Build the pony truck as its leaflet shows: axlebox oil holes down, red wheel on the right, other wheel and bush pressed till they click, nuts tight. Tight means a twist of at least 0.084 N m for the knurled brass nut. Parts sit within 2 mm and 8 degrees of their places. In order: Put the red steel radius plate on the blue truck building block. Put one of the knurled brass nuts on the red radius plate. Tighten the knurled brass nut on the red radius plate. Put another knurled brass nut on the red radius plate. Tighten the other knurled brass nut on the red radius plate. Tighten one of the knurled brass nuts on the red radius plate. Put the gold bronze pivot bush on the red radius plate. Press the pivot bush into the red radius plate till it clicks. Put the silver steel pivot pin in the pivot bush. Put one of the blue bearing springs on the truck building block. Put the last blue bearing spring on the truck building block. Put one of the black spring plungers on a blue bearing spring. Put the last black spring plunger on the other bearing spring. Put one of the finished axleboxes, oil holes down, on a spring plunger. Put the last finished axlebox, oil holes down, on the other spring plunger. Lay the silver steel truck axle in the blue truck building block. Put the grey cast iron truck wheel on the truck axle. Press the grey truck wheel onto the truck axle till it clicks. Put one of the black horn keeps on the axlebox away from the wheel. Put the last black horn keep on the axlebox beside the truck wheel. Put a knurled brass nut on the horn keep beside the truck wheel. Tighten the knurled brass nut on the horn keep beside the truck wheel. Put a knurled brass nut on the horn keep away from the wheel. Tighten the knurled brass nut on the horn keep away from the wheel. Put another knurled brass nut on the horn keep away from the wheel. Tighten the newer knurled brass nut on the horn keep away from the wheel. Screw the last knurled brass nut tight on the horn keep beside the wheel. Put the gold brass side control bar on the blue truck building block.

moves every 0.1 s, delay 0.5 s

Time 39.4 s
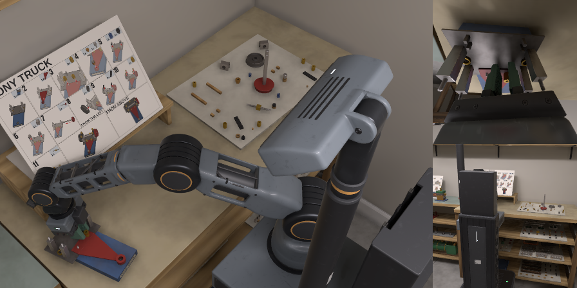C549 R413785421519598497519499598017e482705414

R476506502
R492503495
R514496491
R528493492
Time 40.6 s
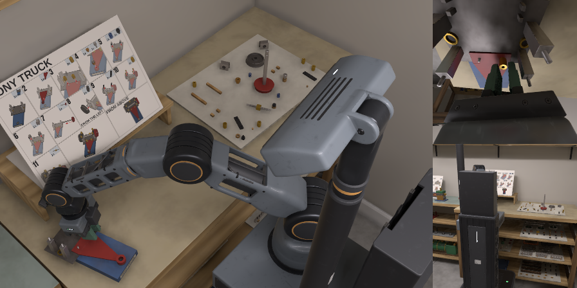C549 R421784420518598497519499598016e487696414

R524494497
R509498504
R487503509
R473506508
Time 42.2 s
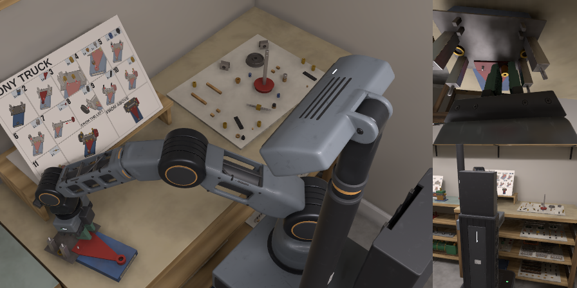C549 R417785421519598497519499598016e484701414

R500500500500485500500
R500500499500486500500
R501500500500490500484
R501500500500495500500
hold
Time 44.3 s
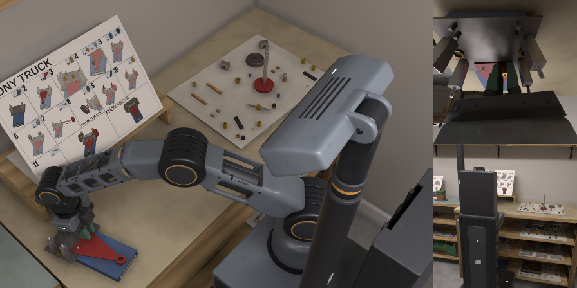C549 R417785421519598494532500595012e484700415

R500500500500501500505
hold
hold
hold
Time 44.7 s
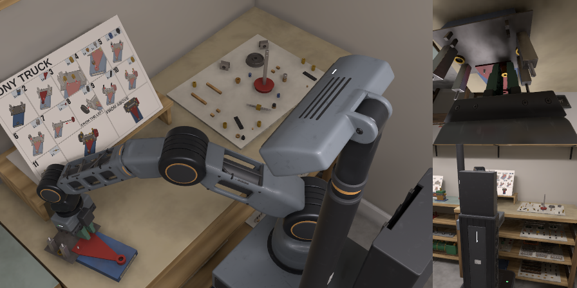C549 R417785421518598492543500590011e485700415

hold
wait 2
R500495500
R500489500
R500479500
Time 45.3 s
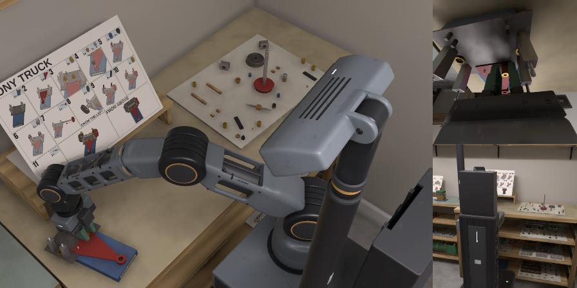C549 R417785421518598492543500590016e485700415

R501472501
R505469505
R511471512500500500512
R521478524
R531486535
R539494544
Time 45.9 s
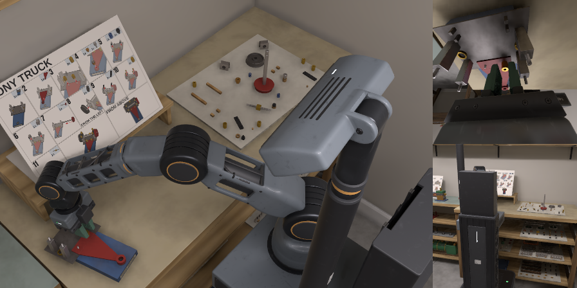C549 R417780421518598492543500590016e486698415

R544499548
R545503550
R545505550
R545506550
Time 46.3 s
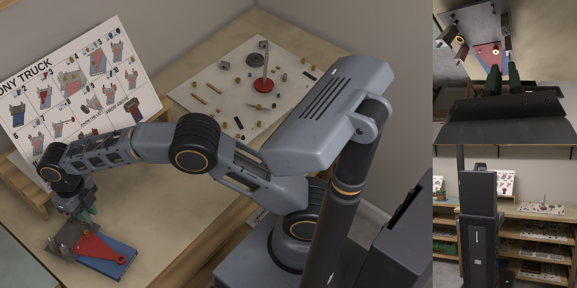C549 R422769426517598492543500590016e492690417

R545507550
R545508550
R544508550
R544509550
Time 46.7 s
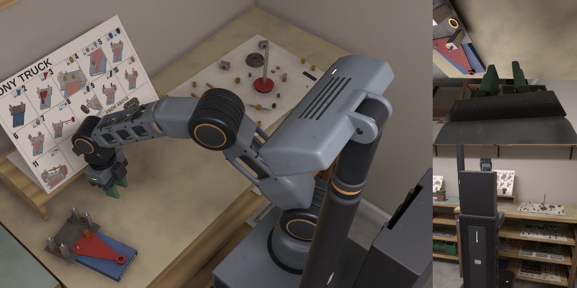C549 R439768445517598492543500590028e503681425

R545509550
R545510550500501499500
R545511550
R544512550
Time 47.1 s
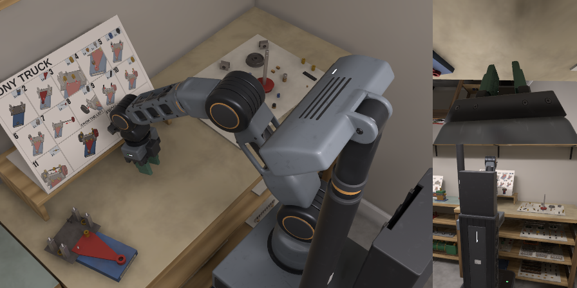C549 R459770466517598491543500590028e511676433

R544512549501500500500
R542512548
R539513545
R533513538
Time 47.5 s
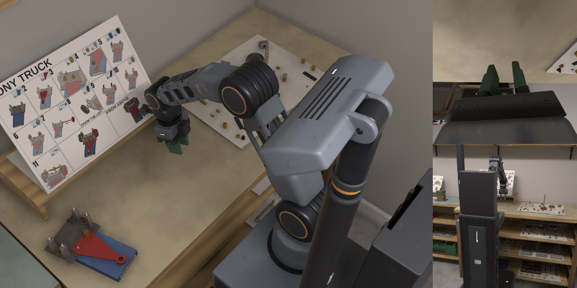C549 R478774486518598491544500590028e518677442

R526511530
R517508520
R509506511
R504503505
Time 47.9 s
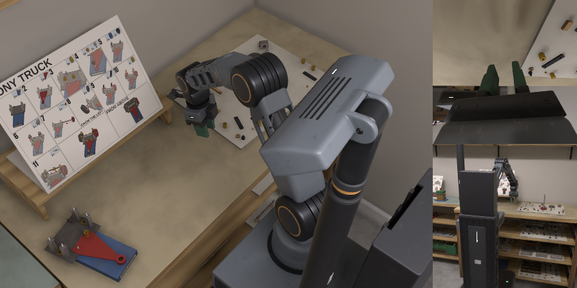C549 R496779506517598491544500590028e524680453

hold
hold
hold
hold
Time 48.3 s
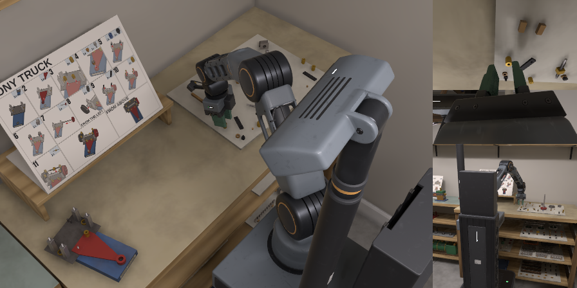C549 R508783519518598491544500590028e528686460

R499503499
R499507499
R499510499
R499512500
R499510500
R499506500
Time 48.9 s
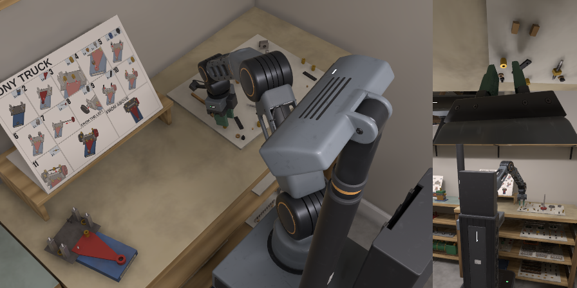C549 R509784520518598492544500590028e528686461

hold
hold
R500500500500500500496
hold
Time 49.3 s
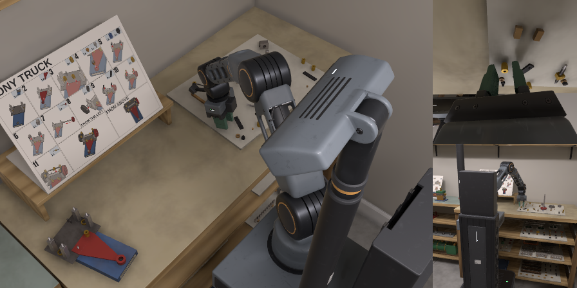C549 R509788520518598492544500590028e527688463

hold
R500500500500500500496
hold
R500500500500500500496
hold
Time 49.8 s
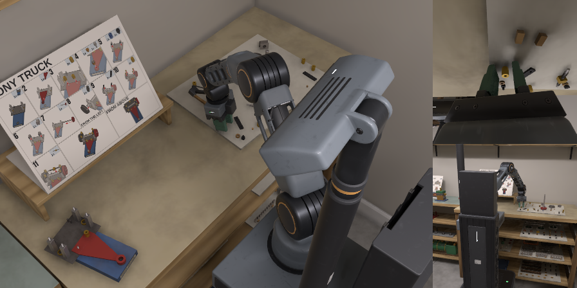C549 R508790520518598492544500590028e527689463

R500500500500500500496
hold
R500500500500500500497
hold
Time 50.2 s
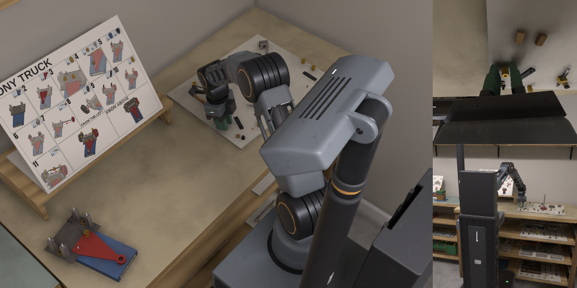C549 R508790520518598492544500590021e527689463

R500500500500500500497
R500500500500500500497
R500500500500500500497
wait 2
R500497499
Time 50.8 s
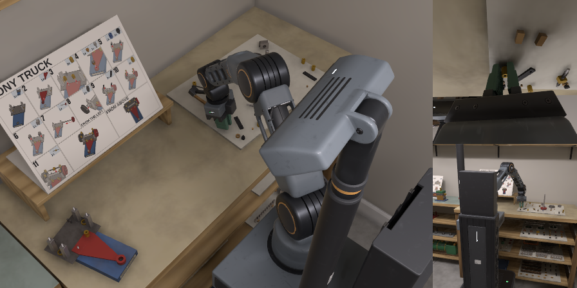C549 R508790520518598492544500590012e527689463

R497494497
R490489489
R482486479
R472484467
R465485457500501500500
R460487452
R458488450
R457488450
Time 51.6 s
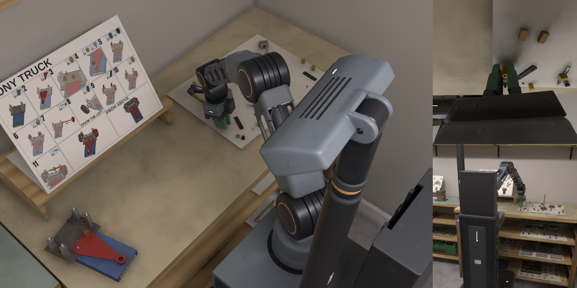C549 R507787518518598492544500590012e527687461

R458489449
R458490449
R458490449
R457490449
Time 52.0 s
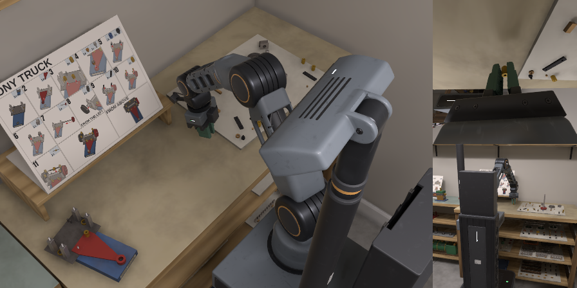C549 R493781502518598492545499589012e522680451

R456491449499501501500
R456492449
R456492449
R457492449500501500500
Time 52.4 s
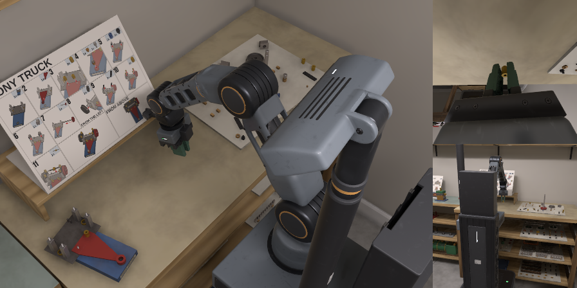C549 R475776481518598492545499589012e516676440

R457493449
R456494450
R455495450
R456496451
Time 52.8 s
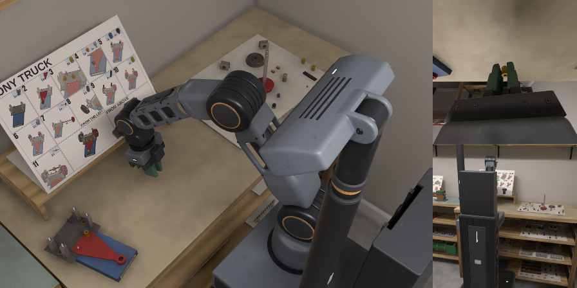C549 R456773459517598492546500589012e510676430

R457498453
R461501459
R466504466
R475510477
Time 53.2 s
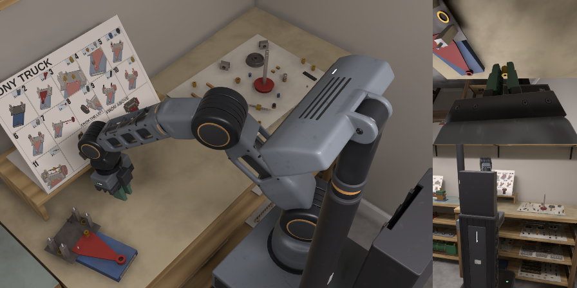C549 R438769438518598492546499589012e502681422

R483517486
R491522494
R496524499
R499519501
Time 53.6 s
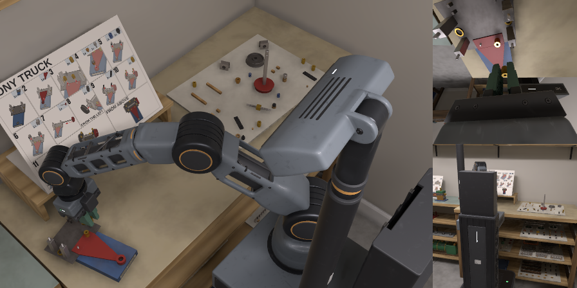C549 R421768419518598492546499589012e491690414

R500513501
R500506500
hold
hold
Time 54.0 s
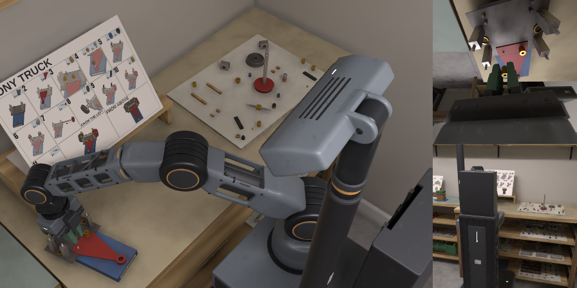C549 R413775412518598492546499589012e485700411

hold
hold
R500502500
R499504500
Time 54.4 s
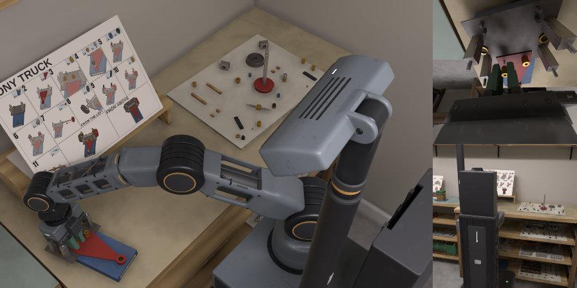C549 R412781412517598491546499589012e483702411

R499505500
R500506500
R500506500
R500506500
R500505500
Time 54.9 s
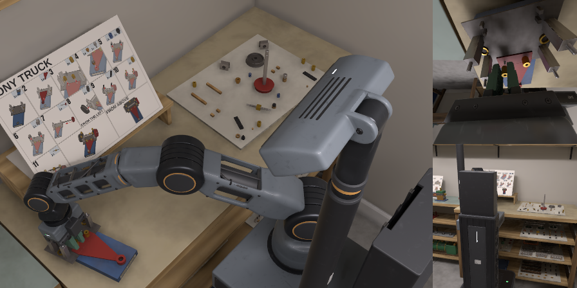C549 R412781412517598491546500589012e483702411

R500505500500501500500
R500505500500505500500
R500504500500509501500
R499501500500515501500
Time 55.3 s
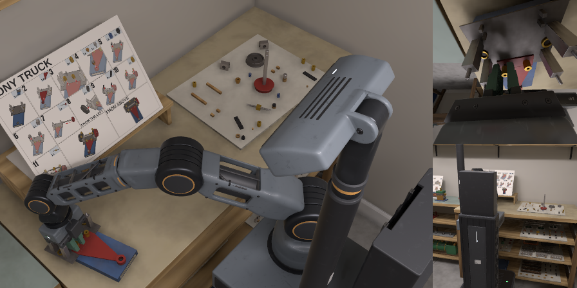C549 R412783412517598491546500589012e482704411

R499501500500521500500
R499501500500524500500
R499501500500524500500
R499501500499519500500
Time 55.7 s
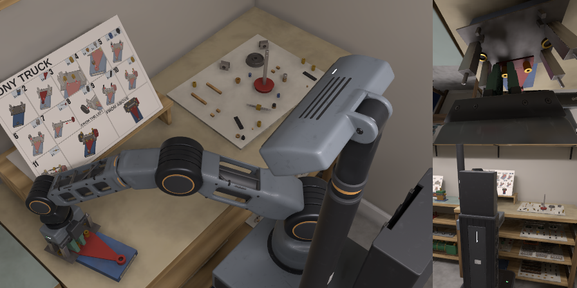C549 R412784412517598491550499586012e482704411

R499501500500513501500
R499501500500507501500
hold
hold
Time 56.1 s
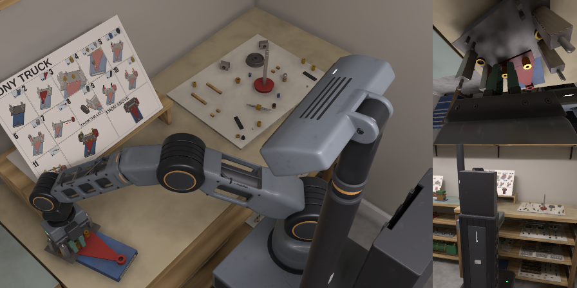C549 R412784412513598486573500568012e483702412

R499501500500500500504
hold
hold
hold
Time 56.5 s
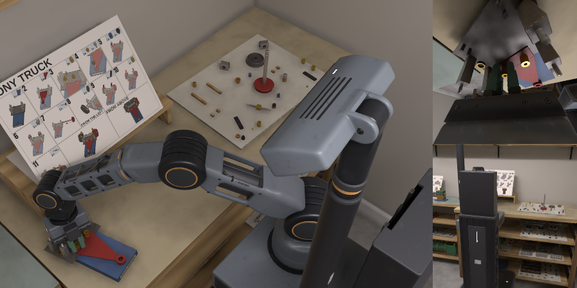C549 R412784412510598484583500555012e484701413

hold
hold
R498500499
R498500497
R502498491
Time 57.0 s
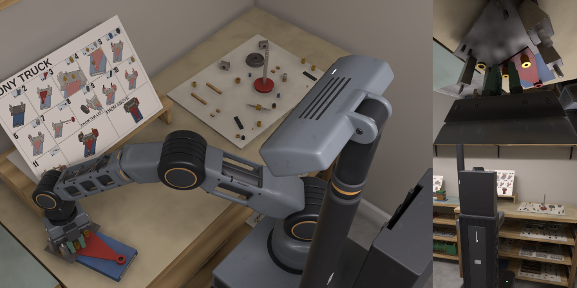C549 R412785412510598484583500555016e484701413

R507497485
R509497488
R507498499
R496502515
R486505525
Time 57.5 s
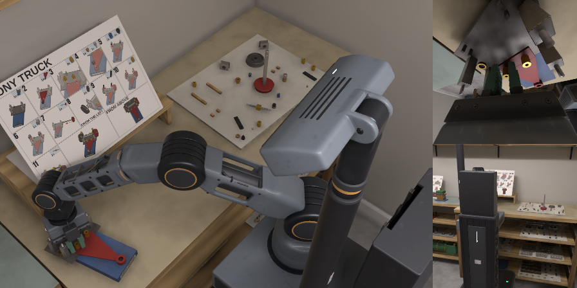C549 R412785412510598484583500555016e484701413

R485505518
R491502503
R503497484
R514494475
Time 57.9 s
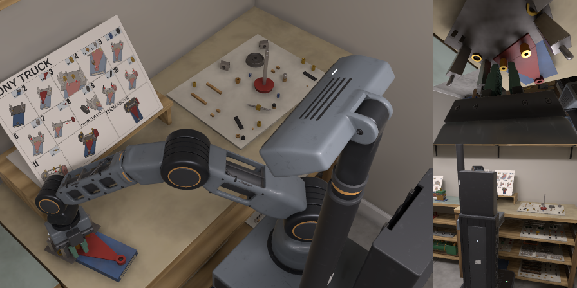C549 R415784408510598484583500555016e486698412

R515494480
R510497495
R497503516
R486506526
